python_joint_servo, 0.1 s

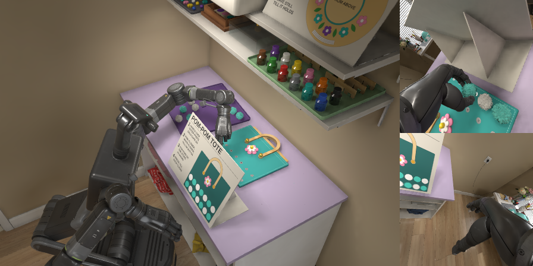R joints 57 111 17 124 118 -94 37, 321 -346 1043, 0 0 -100, 100 0 0, 96, tips 15 -12 123, 21 106 124, 4 106 125, -13 107 122, -28 104 102. L joints 114 58 -77 93 125 -87 -51, 505 234 890, -1 0 -100, 3 100 0, 28, tips 16 -26 124, 24 -69 125, 6 -69 125, -10 -43 56, -22 -42 51. Torso joints 103. Base. Camera 514 -955 2060, -6 73 -68, 100 6 -3
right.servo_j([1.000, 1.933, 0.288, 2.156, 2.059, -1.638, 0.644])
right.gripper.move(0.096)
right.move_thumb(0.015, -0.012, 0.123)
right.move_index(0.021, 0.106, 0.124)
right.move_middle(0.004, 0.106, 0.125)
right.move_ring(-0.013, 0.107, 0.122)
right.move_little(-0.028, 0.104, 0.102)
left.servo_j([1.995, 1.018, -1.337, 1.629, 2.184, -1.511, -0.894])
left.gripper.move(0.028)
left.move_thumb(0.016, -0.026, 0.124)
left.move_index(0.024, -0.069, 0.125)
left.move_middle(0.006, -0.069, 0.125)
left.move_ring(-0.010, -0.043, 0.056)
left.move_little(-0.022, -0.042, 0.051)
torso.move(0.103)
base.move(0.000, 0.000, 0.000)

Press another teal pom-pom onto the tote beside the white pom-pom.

right.servo_j([1.004, 1.933, 0.289, 2.156, 2.061, -1.640, 0.645])
left.servo_j([1.993, 0.971, -1.335, 1.586, 2.178, -1.519, -0.910])
left.gripper.move(0.013)
left.move_thumb(0.019, -0.057, 0.112)
left.move_index(0.022, -0.053, 0.120)
left.move_middle(0.006, -0.053, 0.119)
